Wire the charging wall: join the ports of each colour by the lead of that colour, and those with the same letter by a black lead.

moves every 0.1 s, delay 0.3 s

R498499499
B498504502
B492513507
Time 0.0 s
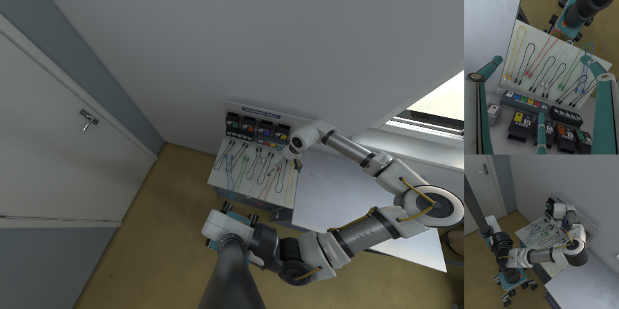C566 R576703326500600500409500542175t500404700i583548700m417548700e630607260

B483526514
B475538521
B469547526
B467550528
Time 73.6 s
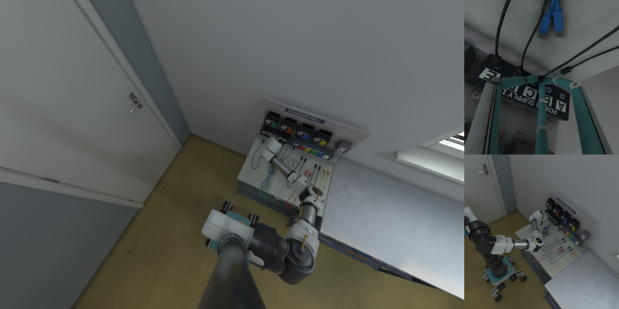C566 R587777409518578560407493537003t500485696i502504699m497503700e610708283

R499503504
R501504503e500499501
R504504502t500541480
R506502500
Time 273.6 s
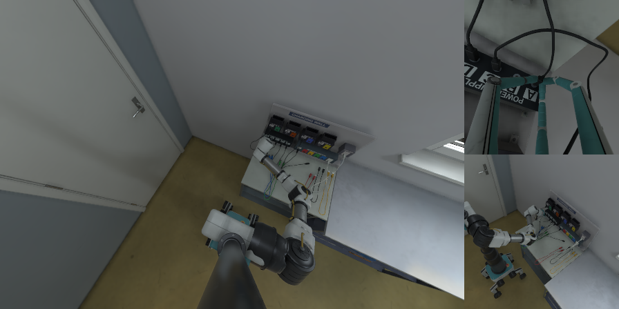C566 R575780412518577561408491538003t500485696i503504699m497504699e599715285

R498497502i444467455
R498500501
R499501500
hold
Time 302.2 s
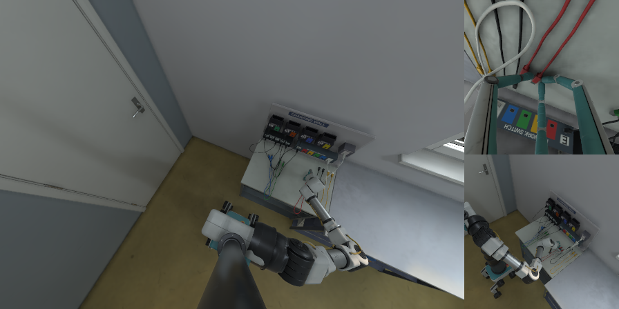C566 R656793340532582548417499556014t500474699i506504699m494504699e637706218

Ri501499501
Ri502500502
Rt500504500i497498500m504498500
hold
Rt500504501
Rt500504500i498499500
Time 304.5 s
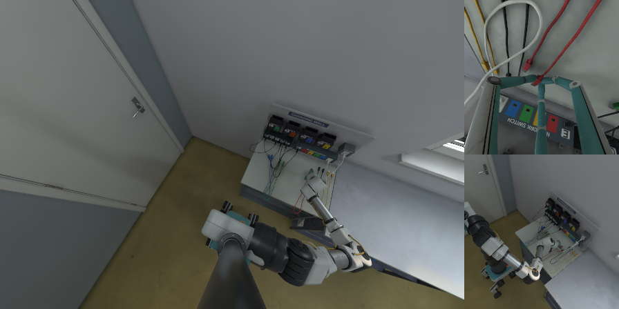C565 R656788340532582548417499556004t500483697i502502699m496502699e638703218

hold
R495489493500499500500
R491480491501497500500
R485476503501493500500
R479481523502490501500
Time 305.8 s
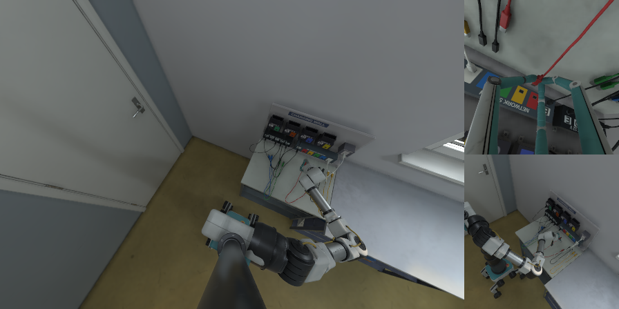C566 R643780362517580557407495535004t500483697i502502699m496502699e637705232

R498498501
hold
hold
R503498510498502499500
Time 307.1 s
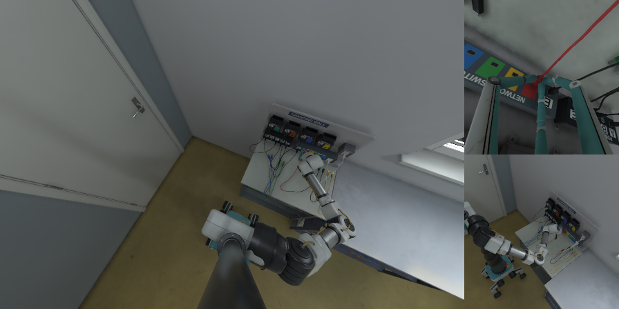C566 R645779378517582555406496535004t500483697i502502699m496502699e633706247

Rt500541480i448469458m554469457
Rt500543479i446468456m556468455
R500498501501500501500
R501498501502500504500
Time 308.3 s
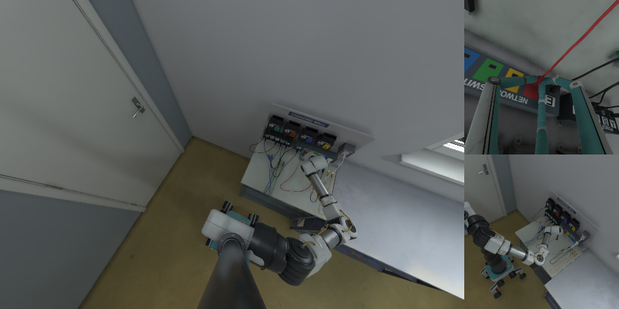C566 R646779379510580559407486534003t500484696i502503699m496503699e634705245

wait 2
R500497502
R502497504
R503497507
R503497508
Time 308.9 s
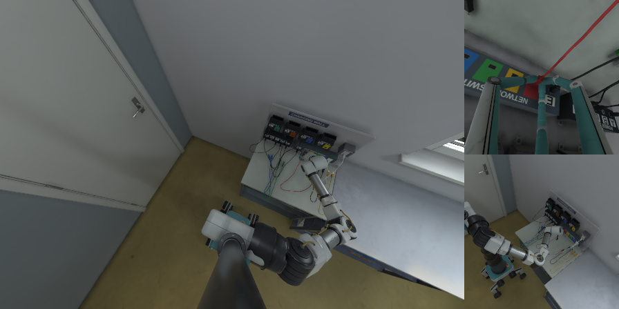C566 R646779379510580559407486534003t500484696i502503699m496503699e634705246

hold
hold
hold
R503496506
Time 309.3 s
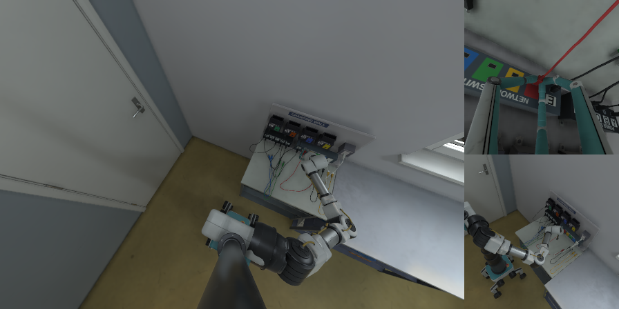C566 R646779380509581558407486534003t500485696i503503699m497503699e634705247

R503496507
R504496508
R504496509
Ri445467455
hold
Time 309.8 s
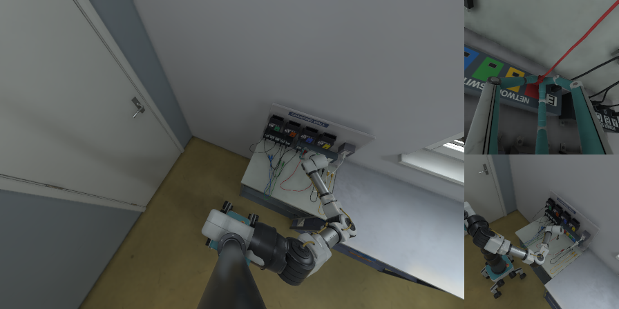C565 R647779381509581558407486535003t500485696i503503699m497504699e634705248

R501496504
R499497500m554466455
R499497499
R499497499
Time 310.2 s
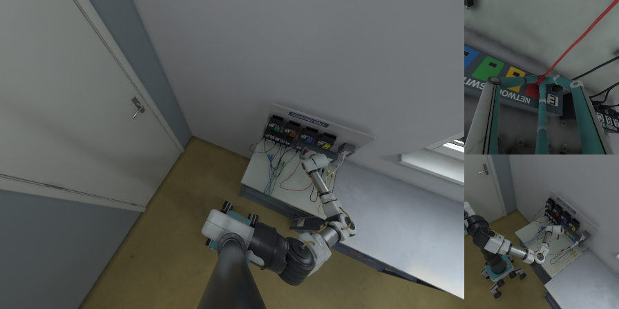C565 R647779382509581558407486535003t500485696i504504699m498504699e634705250

hold
hold
R499497500t500510496i471482483m529481483
Rt500490500i503500500m497500500
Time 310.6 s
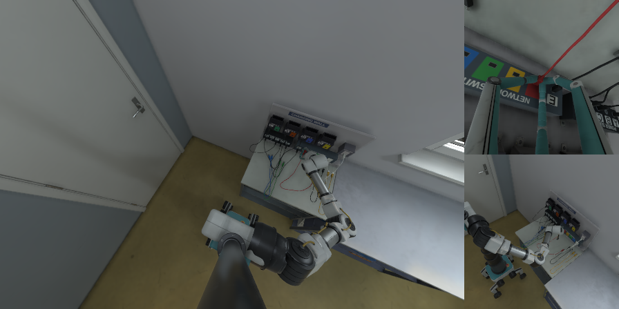C566 R647779380509581558407486534003t500485696i503503699m497504699e634705248

Rt500488500
Rt500489500i501501500m498501500
Rt500498501
Rt500505501i499498501m500497500
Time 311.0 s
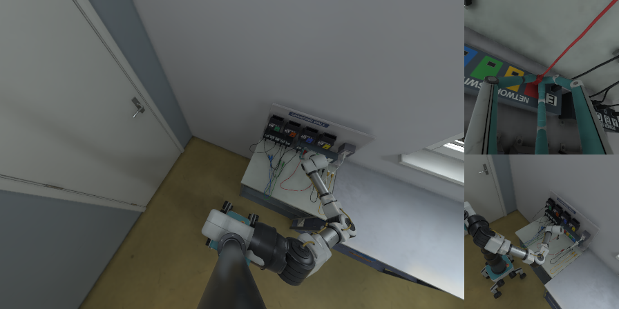C566 R647779381510580559407486534012t500476696i506504699m495504699e634705247

Rt500507501i499496501m500496500
Ri498495500m501494499
Rt500502500i498495498m501494499
Ri498495497m502494498
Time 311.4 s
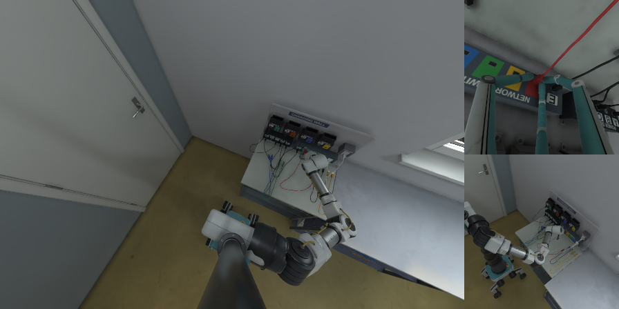C566 R647779381510580559407486534013t500476697i506504700m494505700e634705247

Ri498496496
hold
hold
hold
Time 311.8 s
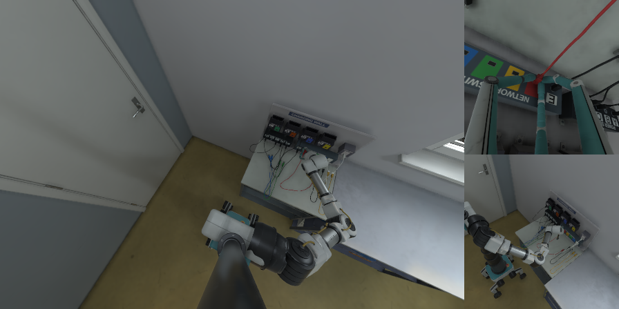C566 R647779381509580559407486534010t500478697i506502699m494502699e634705247

R498490494
R495481489
R491473482
R488473478i500502503m500505501
R490481483t500498501i500503503m500505501
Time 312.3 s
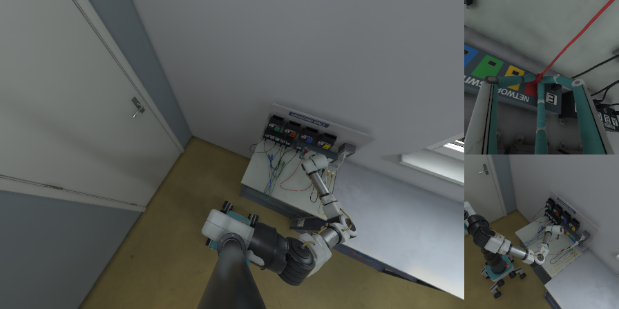C566 R646777379510580559407486534009t500479697i505502698m494499699e635704245

Rt500497502i500502501
Rt500496502m500501500
hold
hold
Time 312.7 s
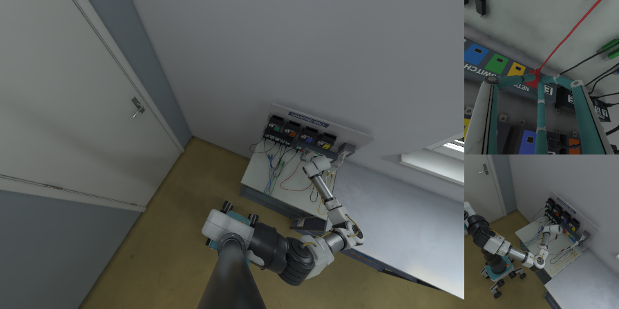C566 R644770374510580559407486535012t500477698i506503700m494503699e638702240

hold
R499500490500502499500t500504500i501501500m499501500
R500502478499504498500
R502505462498507497500t500504500
R503506453497509496500t500504501
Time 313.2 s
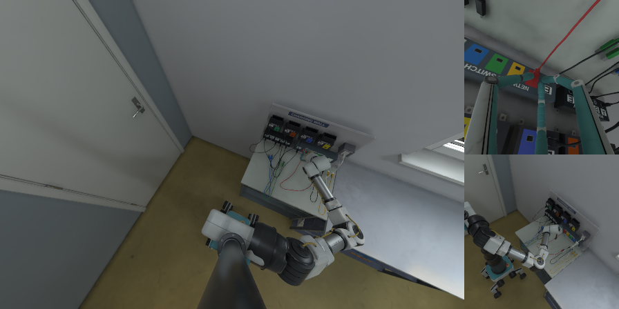C566 R643770373510580559407486535013t500475699i506504700m494503700e638702239

R503508447497511496500t500504501e507494462
R503509445497512495500t500505500
R503509443497512495500t500506500
R504511445497511495500t500506500
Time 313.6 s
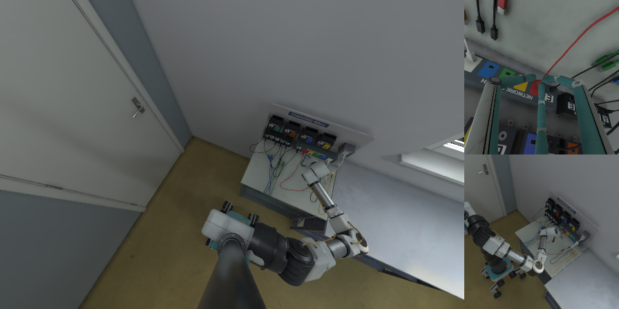C566 R645772361517581556410490542011t500481700i507504700m493504700e639702232

R508518460497509496500t500505500
R514527477498507497500t500503499i496498499m503498499
R526527488t500509496i488493495m512493495
R535520491499502499500t500502500i501500500m499501500
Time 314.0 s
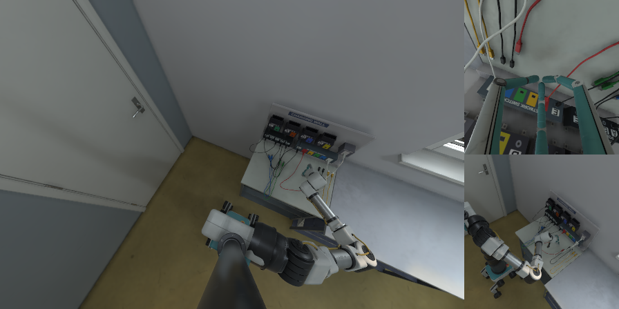C565 R648777341530582549417497556005t500489700i507504700m493504700e640700217

R535509491m498502501
R527504491
R515501494
hold
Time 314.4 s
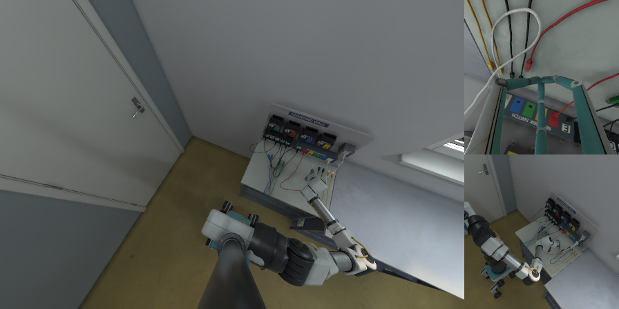C566 R657784337533582547419499559001t500492699i506503699m494503699e640701216

hold
hold
hold
Rt500484500i499500500m501499500
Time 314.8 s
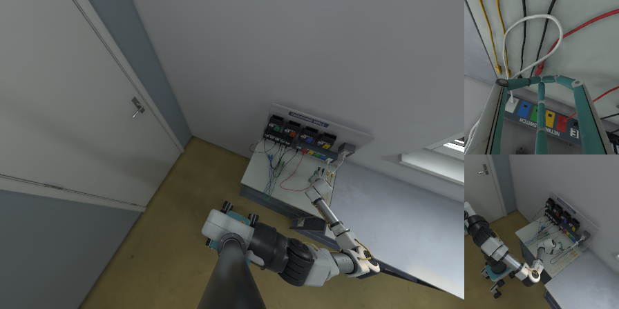C565 R662785335533582547419499559003t500492699i507504699m493504700e640699214

hold
Rt500486500
Rt500495500m501500500
hold
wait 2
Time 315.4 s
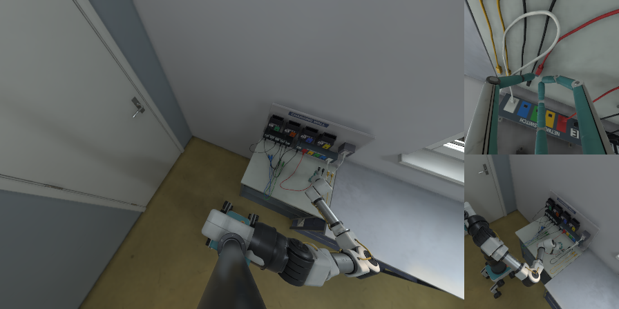C565 R662785335533582547419499559014t500474700i506504699m494503700e640699214

hold
hold
R502503500500495500500
R504508500500491500500
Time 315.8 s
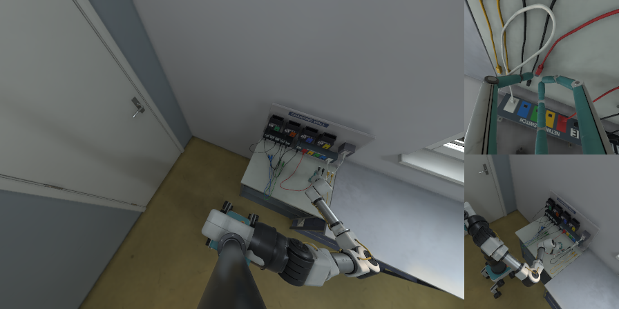C565 R662785335533582547419499559014t500473700i506504699m494503700e640699214

R505513499500489500500
R503516499500490500500
R501516499
R500515500
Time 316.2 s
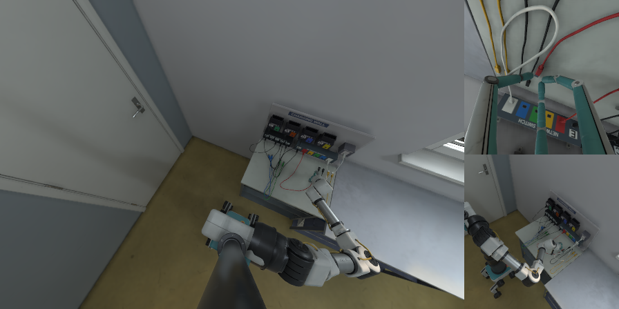C566 R663787335531582548417499555014t500473700i506504699m494503700e641698214

R499509500500499500500
hold
hold
R498500499i499499501
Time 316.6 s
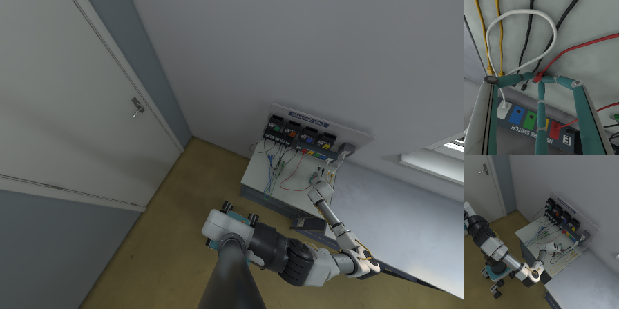C565 R664792336527582551412499548014t500473700i506504699m494503700e640699214

hold
Ri500499501
Rt500505500i496498500m506497500
Ri495497500
Rt500505500i495497500m507497499
Rt500501500
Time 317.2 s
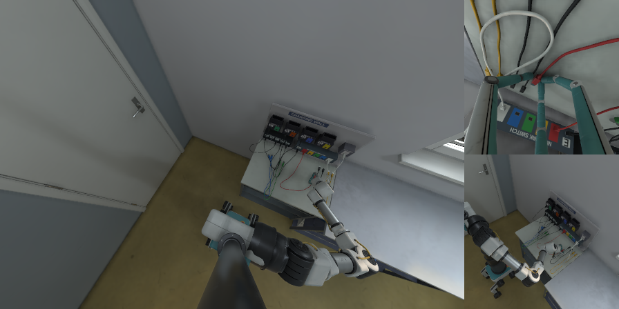C565 R664794336527582551412499547012t500475700i504503700m494503700e640700214

Rt500519494i476487487m527486486
Rt500537484i456475469m547475468
Rt500543480i449471460m554471459
Rt500534486i457475470m547476469
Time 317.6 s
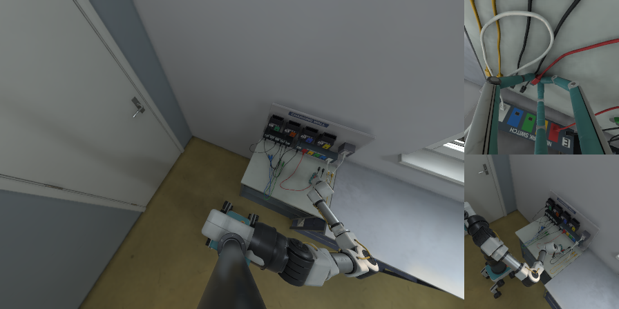C565 R664794336527582551412499547007t500479699i503501701m495500701e640699214

Rt500532487
hold
hold
hold
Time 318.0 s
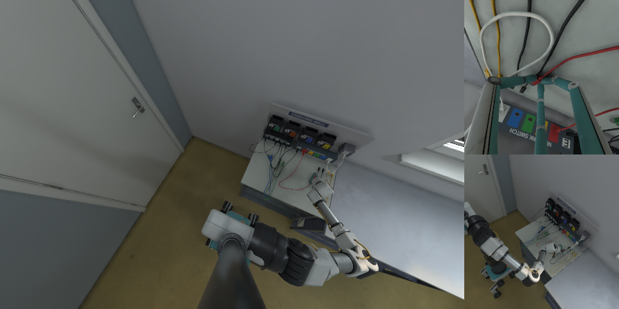C565 R664794336527582551412499547004t500482697i501502700m495501701e640700214

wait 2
R499491500
R499484500
R499479500
R499481499
R499487500
hold
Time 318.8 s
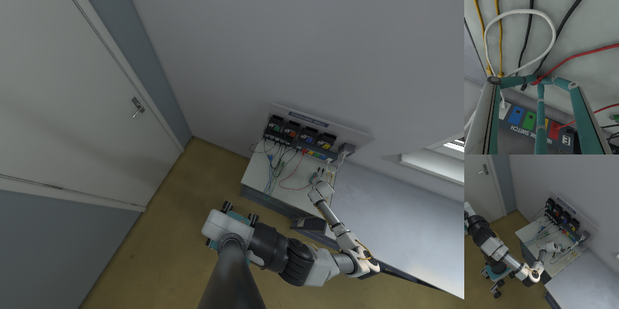C566 R664791336527582551412499547004t500482697i501502700m495501701e640699214

hold
hold
hold
R495487492
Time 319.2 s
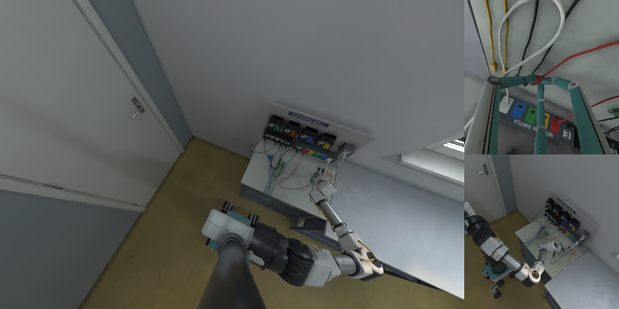C565 R664787336527582551412499547004t500482697i501502700m495501701e641696213

R492476484
R487461474501499500500
R483453469
R480447467500498500500
R477445470500498500500t500534486i455473468m549474466
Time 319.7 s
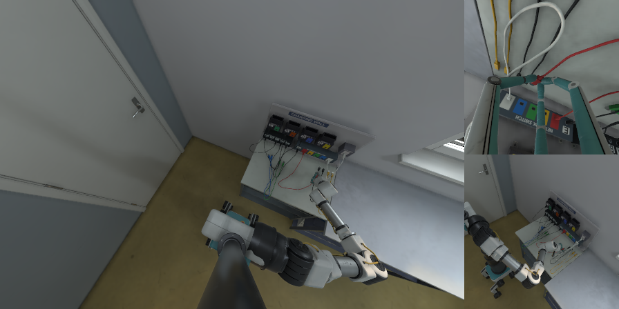C566 R662781331527582551412499547004t500482697i501502700m495501701e643691208

R471447485500498500500t500539483i451470462m554471460
R463452503501497501500t500543480i446468456m558468454
R458460524501496501500t500542480i447468457m558469455
R456467538501496501500t500535485i455472466m551473464
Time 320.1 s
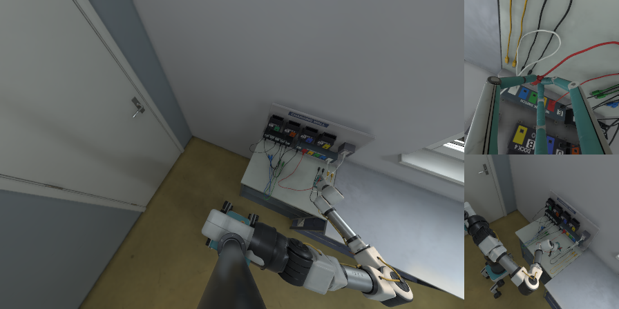C565 R655763322526581552411499545004t500483697i501502700m495501701e645676198

R456472544501496501500t500531488i458474471m547475469
R456474546502496501500i458474470m547475468e498530543
R456474546502496500500e497527546
R456474546502496500500
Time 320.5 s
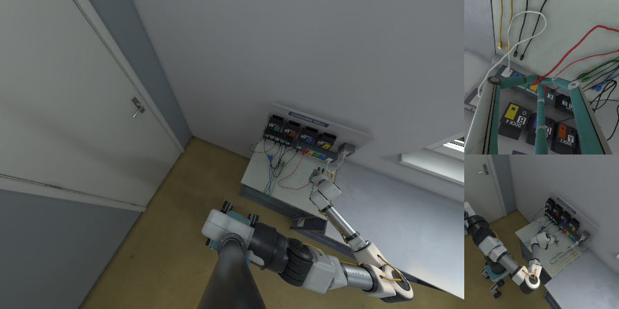C565 R642752331523581554409498542004t500483697i501502700m495501701e646678202

R456474546502496500500
R457475546501496501500
R456475546501496501500
R456475546502496500500
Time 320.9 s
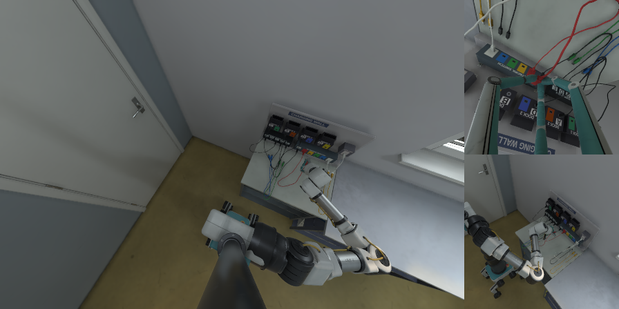C565 R627744347520580557407496538004t500483697i501503700m495501701e645689218

R458478548502497500500
R462485549502497500500
R475503548
R488521544501498500500
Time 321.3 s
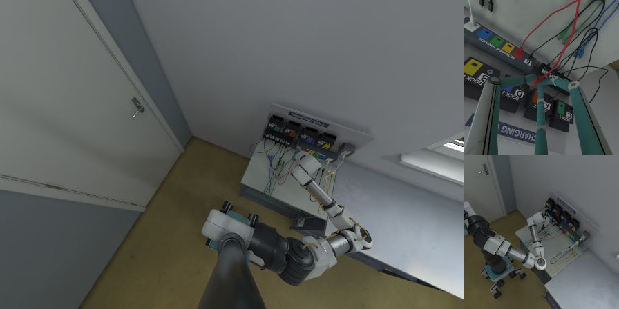C566 R613736363517579559406495533004t500483697i501503700m495501701e641696238

R499528534
R503525524t500533486i456472467m550473465
R503515512t500538483i451470461m554471459
Rt500531488i458474470m548475468
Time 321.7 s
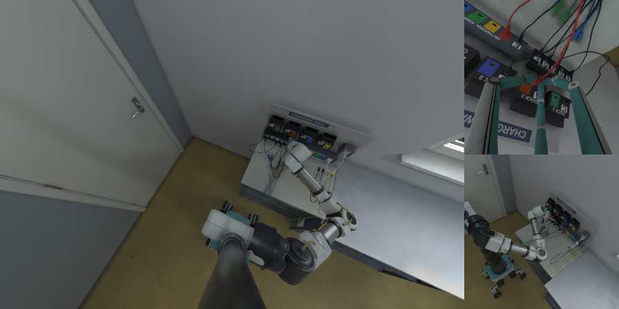C566 R606739380515579560405495531004t500483697i501503700m495501701e633702256

R499501500m547475468
hold
hold
R505499509499496502500
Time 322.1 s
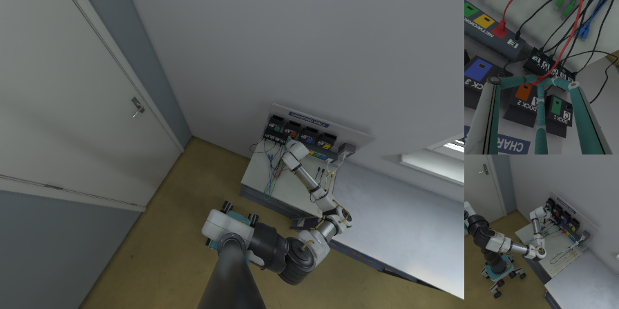C566 R607743383515578560405494530004t500483697i500503700m495501701e632703257

R511498518499493503500
R515497523499492503500
R512498521500494503500
R508498516
R505498512
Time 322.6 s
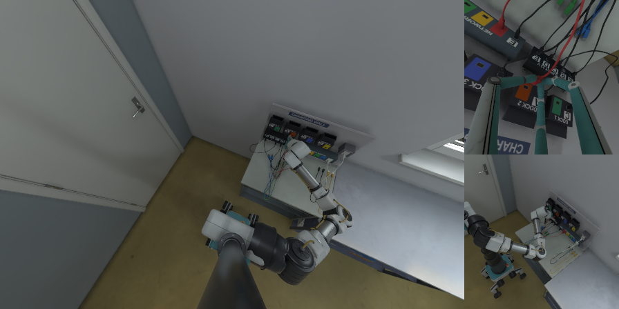C566 R608743386511579560404493527004t500483697i500503700m495501701e632702259

R502498508
hold
Rt500533486i456472467m550473465
Rt500538483i451469461m554471459
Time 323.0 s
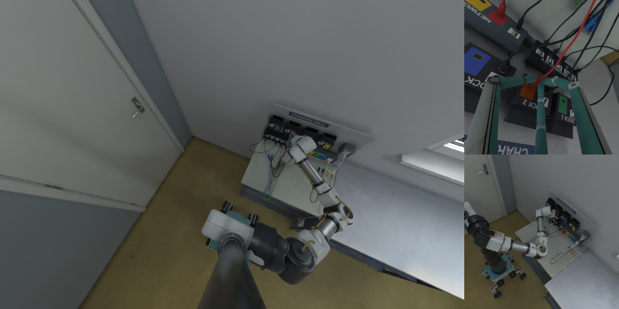C566 R612743393506579560403490522004t500483697i501503700m495501701e632699262

Rt500542480i447467456m559468454
Rt500544478i445466452m560467450
R500498501i445466453
R502498502501500502500t500543479m561467450
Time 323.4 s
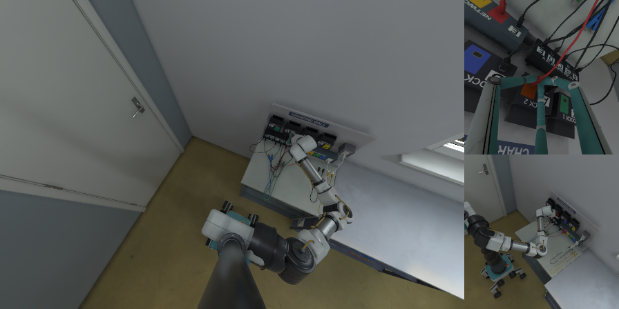C566 R612743393506579560403490522004t500483697i500503700m495501701e631700262

R504497504502500504500t500542480
R506497506502500505500
R505497507502500504500
hold
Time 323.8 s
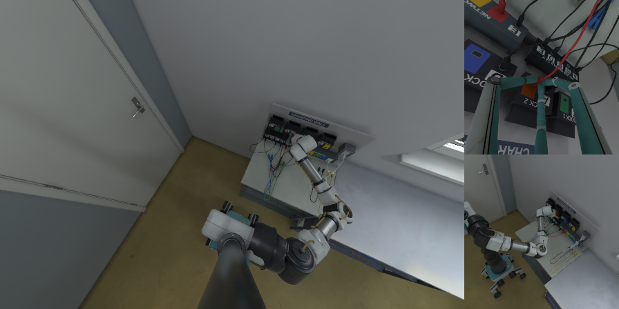C566 R612743394505579561403489522004t500485696i499504699m494502701e632699262

hold
hold
R504498506
R506498508501500500500t500540481
